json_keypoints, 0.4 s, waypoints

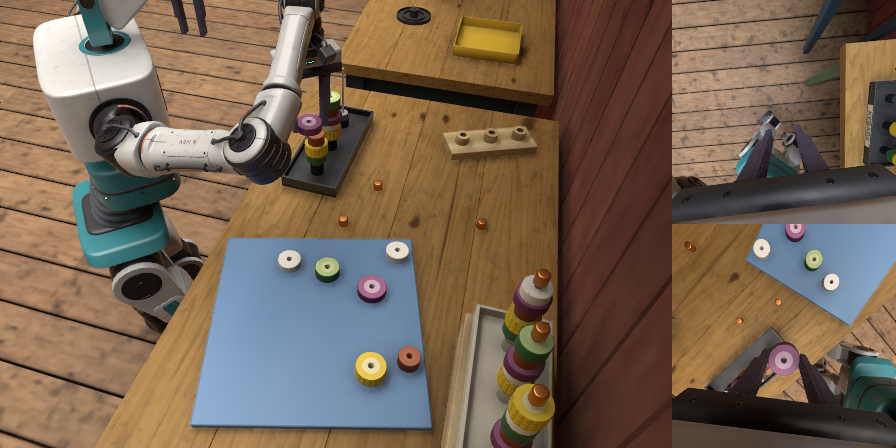R 407 -259 212, 0 0 -100, -100 7 0, 54. L 283 193 239, 1 0 -100, 79 -62 1, 40. Base. Camera 76 -1103 870, 29 62 -73, 91 -42 0
{"right": {"points": [407.8, -258.6, 332.0, 444.5, -261.7, 211.9, 370.2, -256.5, 212.2]}, "left": {"points": [281.6, 192.3, 359.4, 306.8, 173.9, 239.7, 259.4, 211.2, 239.1]}, "base": [0.0, 0.0, 0.000]}

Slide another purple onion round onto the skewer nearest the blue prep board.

{"right": {"points": [444.9, -201.4, 346.6, 481.7, -203.8, 226.8, 409.6, -198.7, 226.4]}, "left": {"points": [281.4, 193.3, 359.2, 306.4, 174.9, 239.4, 259.0, 212.1, 238.9]}}
